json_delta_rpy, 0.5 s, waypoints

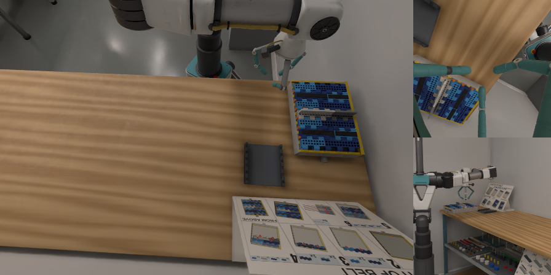R 475 -352 136, 0 0 -100, -50 87 0, 46, tips 0 -29 167, 25 15 167, -25 14 168. Base. Camera 511 -807 682, -19 28 -94, 84 55 0

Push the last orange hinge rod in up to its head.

{"done": true}
